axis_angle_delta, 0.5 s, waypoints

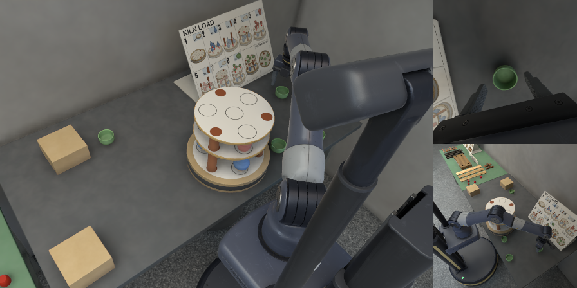R 529 -456 52, 0 0 -100, -93 -37 0, 78. Base. Camera -151 501 974, 48 -44 -75, -61 -79 7

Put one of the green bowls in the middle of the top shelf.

position: 0.0 0.0 -3.0; rotation: 0.66 0.74 -0.14 0.1; gripper: 6.7
base: 0.0 0.0 0.0
